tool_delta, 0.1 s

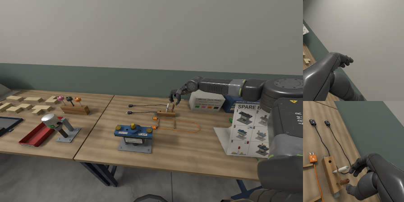R 167 465 562, 0 100 0, -57 0 82, 26, tips 15 26 124, 24 67 125, 6 67 125, -10 40 66, -21 39 60. L -264 -18 187, 50 8 86, 84 19 -50, 96, tips 15 12 123, 21 -106 124, 4 -106 125, -13 -107 122, -28 -104 102. Base. Head -15 38. Camera 1429, 0 63 78, 100 0 0

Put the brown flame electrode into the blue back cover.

R500500517500500500501t500500500m500500500r500500500l500500500 L500500500 B500500500
